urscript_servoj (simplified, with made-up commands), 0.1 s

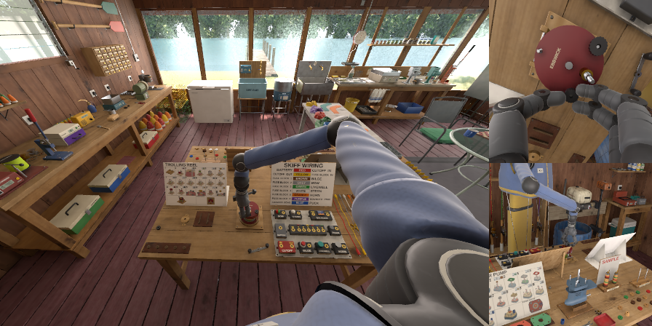R joints 82 42 -111 106 -66 -13 -26, 670 -233 99, 0 0 -100, -100 3 0, 12, tips 0 -19 158, 15 17 160, -15 14 160. Torso joints 920. Base. Camera 138 -39 934, 72 -28 -63, -37 -93 0
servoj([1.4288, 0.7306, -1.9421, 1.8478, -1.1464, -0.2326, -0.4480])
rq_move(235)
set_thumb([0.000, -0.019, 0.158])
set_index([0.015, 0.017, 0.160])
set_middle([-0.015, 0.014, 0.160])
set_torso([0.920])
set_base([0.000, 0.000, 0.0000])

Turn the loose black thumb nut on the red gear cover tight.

servoj([1.4295, 0.7317, -1.9420, 1.8474, -1.1462, -0.2306, -0.3186])
rq_move(255)
set_thumb([0.000, -0.004, 0.149])
set_index([0.015, 0.003, 0.153])
set_middle([-0.015, 0.003, 0.153])
set_torso([0.919])
